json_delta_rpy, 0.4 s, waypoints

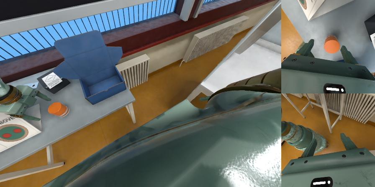R 104 -418 910, 53 51 -68, 70 -72 0, 78. L 487 298 957, 0 0 -100, 84 -54 0, 89. Base. Camera 112 -33 1387, 42 -25 -87, -50 -86 0

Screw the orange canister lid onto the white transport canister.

{"right": {"position": {"x": 0.1, "y": 0.0, "z": -0.2}}, "left": {"position": {"x": 16.0, "y": 3.4, "z": -7.6}, "rotation": {"roll": 0.4, "pitch": -0.3, "yaw": 5.3}}, "base": {"forward": -0.1, "left": -0.2, "turn_left": 0.0}}
